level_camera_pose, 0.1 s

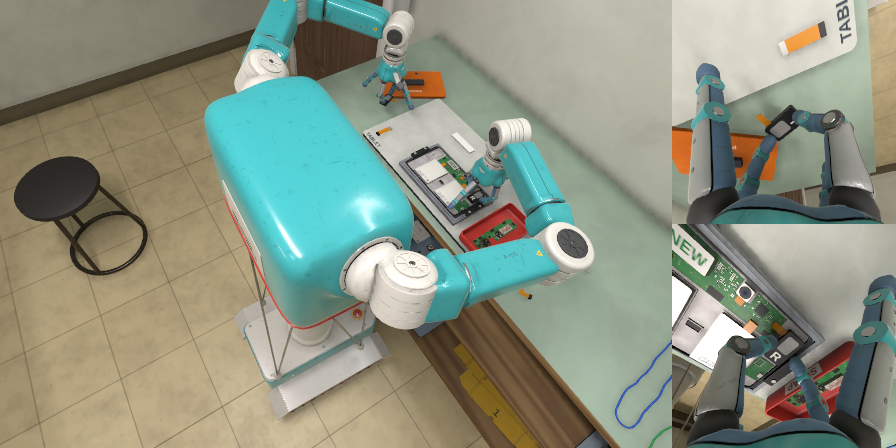R 398 843 614, 1 100 -2, 52 -2 -85, 23, tips 0 -19 123, 96 0 109, 0 18 123, -96 0 109. L 178 820 957, 0 100 0, -59 0 -81, 30, tips 0 22 123, 84 0 118, 0 -22 123, -81 0 120. Base. Camera 889, 2 85 52, 100 -3 0
R600711404501600498552498415023t500500500i500500500m500500500r500500500 L544705489500600500441500419030t500500500i500500500m500500500r500500500 B500500500

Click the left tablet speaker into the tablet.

R600710404501600498552498415022t500502500m500500501r499500499 L552705478501600500434501425015t500484492m500523488r502500501
